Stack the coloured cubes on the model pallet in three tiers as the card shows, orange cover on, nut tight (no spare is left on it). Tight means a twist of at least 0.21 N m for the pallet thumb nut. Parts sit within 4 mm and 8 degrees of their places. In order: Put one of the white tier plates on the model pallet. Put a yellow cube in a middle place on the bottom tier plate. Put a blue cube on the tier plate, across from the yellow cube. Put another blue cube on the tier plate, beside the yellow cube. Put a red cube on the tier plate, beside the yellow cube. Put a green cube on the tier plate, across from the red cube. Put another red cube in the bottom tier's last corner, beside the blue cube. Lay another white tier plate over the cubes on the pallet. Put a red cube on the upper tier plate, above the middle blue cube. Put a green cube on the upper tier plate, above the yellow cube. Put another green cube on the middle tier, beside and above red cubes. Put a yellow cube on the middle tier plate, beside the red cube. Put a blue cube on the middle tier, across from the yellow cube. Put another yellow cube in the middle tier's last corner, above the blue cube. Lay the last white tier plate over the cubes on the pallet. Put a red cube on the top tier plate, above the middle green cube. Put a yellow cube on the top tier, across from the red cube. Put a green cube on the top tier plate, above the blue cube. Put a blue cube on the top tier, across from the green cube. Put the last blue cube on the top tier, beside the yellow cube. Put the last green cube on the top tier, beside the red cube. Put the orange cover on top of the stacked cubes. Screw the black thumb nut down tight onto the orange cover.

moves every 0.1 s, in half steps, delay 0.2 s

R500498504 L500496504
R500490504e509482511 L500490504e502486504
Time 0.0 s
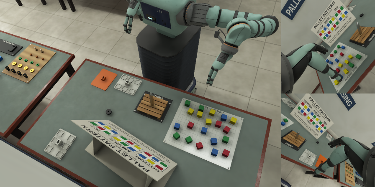C555 R475657456500600500439500420081t513490603i518589604m503590605e422610509 L558684396500600500561500579081t513510603i518411604m503410605e626671454

R501476506e519454530 L502476504e505464509
R503466506498500500500e525442535 L501466506498500500500e507450509
R501470506e519450526 L501470506e505454507
R496486502e511472513 L500486502500500500500e502474500
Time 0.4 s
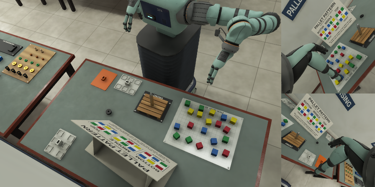C555 R475654456500600500440500420081t513490603i518589604m503590605e424605513 L558681396500600500561500579081t513510603i518411604m503410605e627668455

Re506492505
hold
R498498500 L496496500
R502496504500500500500
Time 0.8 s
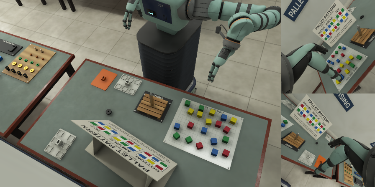C555 R475652456500600500440500420081t513490603i518589604m503590605e427598517 L559679396500600500561500579081t513510603i518411604m503410605e627661456

hold
R501496506 B501497505
B503492515
B506486527
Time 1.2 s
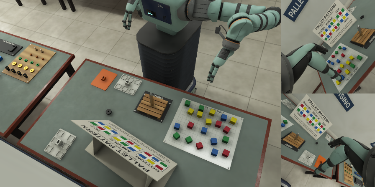C555 R475651456500600500440500420081t513490603i518589604m503590605e426598516 L559678396500600500560500580081t513510603i518411604m503410605e627662456

B508480538
B511475548
B513470558
B515466565
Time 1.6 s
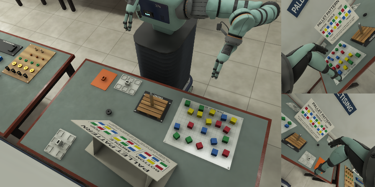C555 R474652454500600500448500415081t513490603i518589604m503590605e422598511 L563679402500600500553500585081t513510603i518411604m503410605e627661466

B516463570
B517462574
B518462575
B518462574
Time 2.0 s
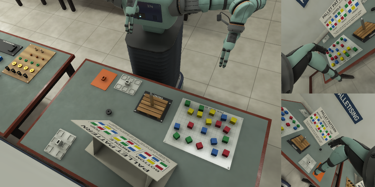C555 R474651450500600500466500406081t513490603i518589604m503590605e412598496 L572678418500600500534500594081t513510603i518411604m503410605e621661492

B517463571
B515465566
B513469559
B511474550
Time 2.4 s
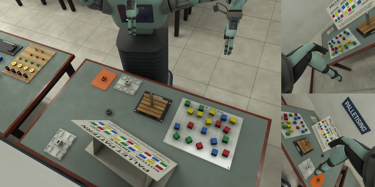C555 R475652445500600500488500401081t513490603i518589604m503590605e404598476 L578678436500600500512500599081t513510603i518411604m503410605e609662520

B509479540
B507485529
B504491517
hold
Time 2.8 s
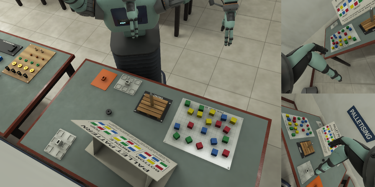C555 R476651443500600500503500400081t513490603i518589604m503590605e402598462 L579678449500600500497500600081t513510603i518411604m503410605e597662537

hold
B500500500
hold
R494504501506502497500
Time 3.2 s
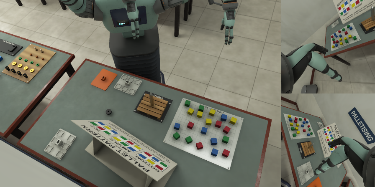C555 R477651443500600500505500400081t513490603i518589604m503590605e401598459 L579678450500600500496500600081t513510603i518411604m503410605e594662540

R495510508515504491500e491510489
R501512512523506486500e487512487
R504516519534508479500e482520478
R508516525545512474500e475526473
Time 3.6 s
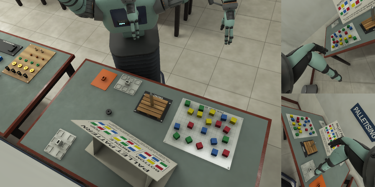C555 R477653444504600508503508400081t513490603i518589604m503590605e400599457 L579678450500600500496500600081t513510603i518411604m503410605e594662540

R509514529553518471500e471532471
R511506531562524466500e465540468
R515494532570530459500e457548466
R517480526579536456500e453554467
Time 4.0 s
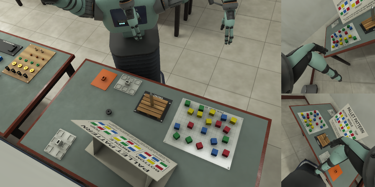C555 R480657450527587541497543410081t513490603i518589604m503590605e395605452 L579678450500600500495500600081t513510603i518411604m503410605e594662540

R518462516589544455500e449558471
R517444496597552454500e446564472
R511428469603558452500e440570478
R500422438611566453500e439574484
